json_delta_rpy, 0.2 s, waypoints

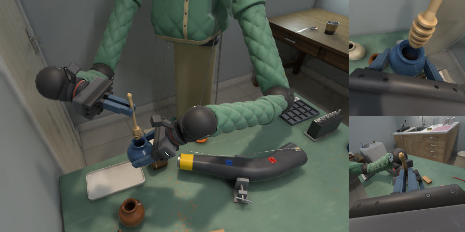R 845 161 362, -11 97 -21, 99 11 0, 7. L 844 167 201, 30 -76 -57, -93 -36 0, 78. Camera 1201 446 719, -69 -31 -65, -40 92 -2

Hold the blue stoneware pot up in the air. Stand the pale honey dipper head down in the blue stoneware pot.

{"right": {"position": {"x": 0.1, "y": -0.1, "z": 0.4}, "grip": 0.00}, "left": {"position": {"x": -0.2, "y": 0.2, "z": 0.5}, "grip": 0.62}}
